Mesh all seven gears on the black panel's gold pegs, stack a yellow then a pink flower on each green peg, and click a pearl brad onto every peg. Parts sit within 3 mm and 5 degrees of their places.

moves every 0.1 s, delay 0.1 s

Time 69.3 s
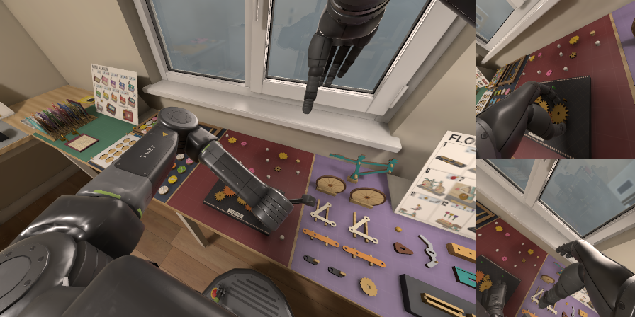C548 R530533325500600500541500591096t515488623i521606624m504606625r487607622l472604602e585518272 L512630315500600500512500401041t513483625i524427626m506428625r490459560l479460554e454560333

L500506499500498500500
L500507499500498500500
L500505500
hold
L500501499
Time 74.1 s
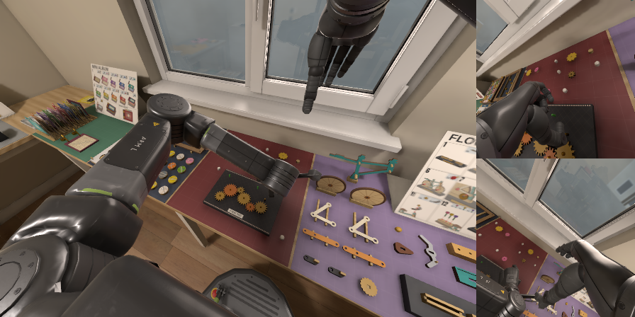C548 R530533325500600500541500591096t515488623i521606624m504606625r487607622l472604602e585518272 L521625333500600500505500400028t516484608i516424609m506456574r490460566l479461560e452552334

L519504538501505500500t500498499i501503499m500501500r500500501
L519510537501505499500t501492497i502510495m500500499r500500499l500500499e509505499
L517515535500505499500t500499499i500502499m500499500r500499500l500499500
L516517533500505499500t500498499i500502499l500500499
L514515528501504500500t500503500i499496501m500500501r500500501l500500501
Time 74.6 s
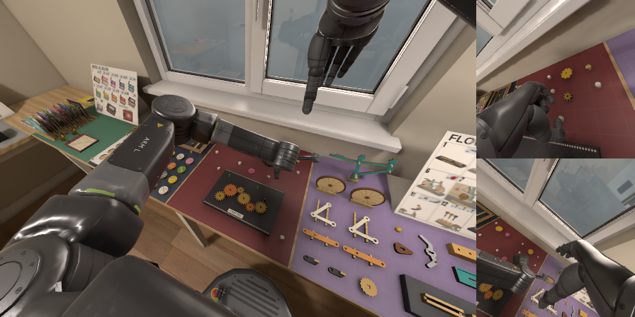C548 R530533325500600500541500591096t515488623i521606624m504606625r487607622l472604602e585518272 L531629354500600499496499400020t517478606i517430607m506456574r490460565l479461559e456555334

L510512520501504500500
L506509513501503500500
L503506506t500501501
L501504501500501499500
hold
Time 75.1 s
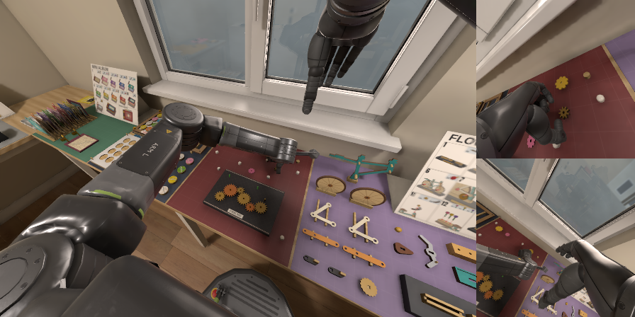C548 R530533325500600500541500591096t515488623i521606624m504606625r487607622l472604602e585518272 L535635362499600500491500400023t517480606i517427607m506456574r490460566l478461560e458558333

hold
hold
L501505499501500500500
L501512499e505505499
L500515498
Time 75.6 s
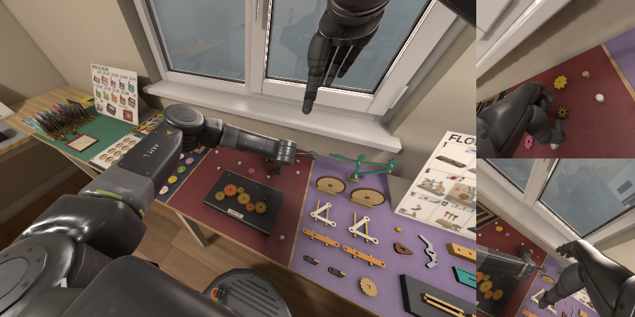C548 R530533325500600500541500591096t515488623i521606624m504606625r487607622l472604602e585518272 L535637362500600500490500401023t517480607i517427607m506457574r490460566l478461560e459559333

L500512499
L500509499
L500507499
L500503499
hold
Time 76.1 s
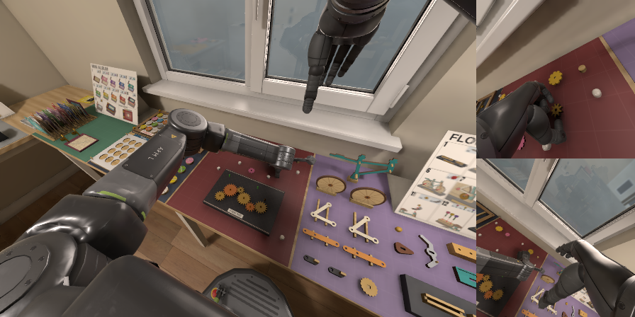C548 R530533325500600500541500591096t515488623i521606624m504606625r487607622l472604602e585518272 L535642362500600500490500401023t517480607i517427607m506457574r490460566l478461560e460561332

hold
Lt501494500i501505501
Lt501489500i501510501
Lt500497499i500502500m500500499r500500499l501500499
Lt500497498i500502498m500500497r500500497l501500497
Lt500499499i500501499
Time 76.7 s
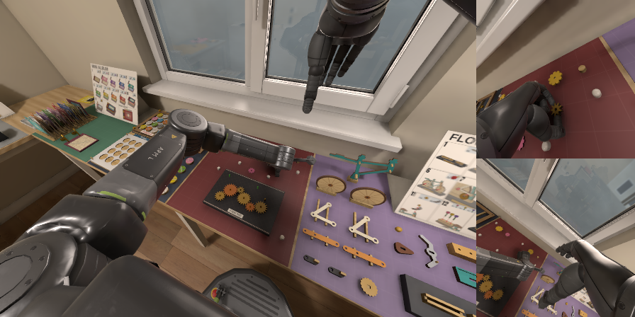C548 R530533325500600500541500591096t515488623i521606624m504606625r487607622l472604602e585518272 L535642362500600500490500401014t517474606i517432607m506456573r490460565l479461559e460562332

Li500503499m500500497r500500497l501500497
Lt500498500m500500497r500500497l501500497
Lt500497500i500503500m500500497
Lm500500497r500500497l500500498
Lm500500497r500500497l500499498
